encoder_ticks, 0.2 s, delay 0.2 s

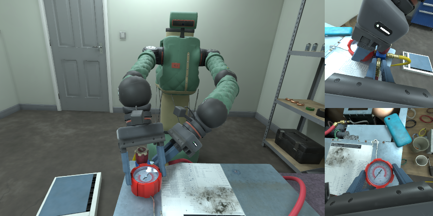R joints 76 10 -37 33 -136 70 -9, 1203 -204 37, 49 19 -85, 34 -94 -1, 75. L joints 81 -2 -70 27 -73 53 -64, 1134 -175 26, 29 -74 -61, -95 -26 -14, 15. Torso joints 460. Camera 1543 -185 336, -94 3 -34, 2 100 4
2915,2158,1625,2427,505,2850,1946,75,2966,2020,1252,2360,1221,2651,1319,15,460

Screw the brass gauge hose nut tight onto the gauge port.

2916,2158,1624,2426,503,2847,1948,65,2952,2096,1174,2544,1103,2476,1356,0,460
